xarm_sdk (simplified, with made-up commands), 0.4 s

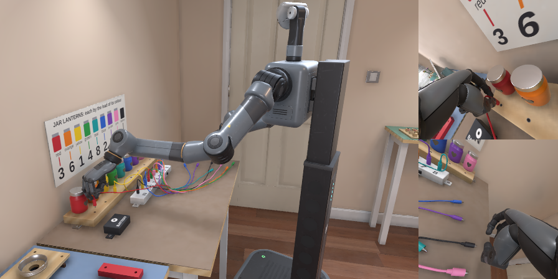R 447 -44 59, 0 0 -100, 100 -5 0, 7, tips 17 30 108, 25 63 109, 6 44 75, -13 40 67. L 534 649 92, -1 8 -100, -28 -96 -7, 0, tips 24 -43 121, 25 -61 123, 6 -35 75, -12 -33 68. Base. Camera -283 1255 617, 48 -82 -31, -86 -50 1
right.set_servo_cartesian([446.8, -43.8, 59.2, 179.9, 0.0, 87.2])
right.set_gripper_position(64)
right.move_thumb(17.5, 29.7, 107.8)
right.move_index(25.4, 63.0, 109.4)
right.move_middle(5.6, 43.7, 74.5)
right.move_ring(-13.1, 40.3, 66.6)
left.set_servo_cartesian([534.3, 648.5, 92.2, -175.8, 1.7, -15.9])
left.set_gripper_position(0)
left.move_thumb(24.2, -42.8, 121.4)
left.move_index(24.8, -60.6, 123.2)
left.move_middle(5.6, -35.4, 74.9)
left.move_ring(-12.5, -33.3, 67.8)
base.move(0.0, 0.0, 0.0)

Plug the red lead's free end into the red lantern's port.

right.set_servo_cartesian([446.9, -43.9, 59.1, 179.9, -0.1, 87.3])
right.move_thumb(17.6, 29.7, 107.8)
right.move_index(25.0, 62.8, 109.3)
right.move_middle(5.6, 43.7, 74.6)
right.move_ring(-13.3, 40.4, 66.1)
left.set_servo_cartesian([533.5, 650.6, 81.2, -174.7, 3.1, -15.8])
left.move_thumb(25.3, -52.7, 117.1)
left.move_index(23.7, -53.4, 120.9)
left.move_middle(5.6, -35.5, 74.8)
left.move_ring(-12.8, -33.3, 67.9)
base.move(0.1, 0.0, 0.0)
